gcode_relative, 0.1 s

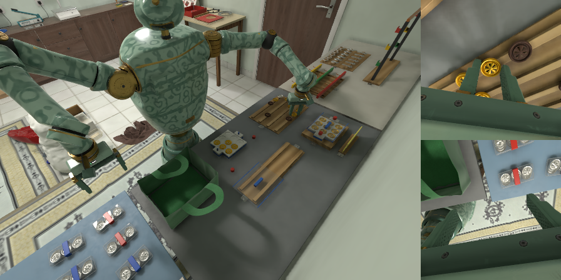R 310 -455 215, 0 0 -100, 0 -100 0, 110. L 482 479 23, -1 0 -100, -71 -71 1, 33. Base. Camera 811 -423 741, -53 44 -73, 68 73 -6

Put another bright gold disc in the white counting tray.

T2 G91 G1 X-4.3 Y-12.6 Z7.1 A0.0 B0.1 C-0.5 S28.7
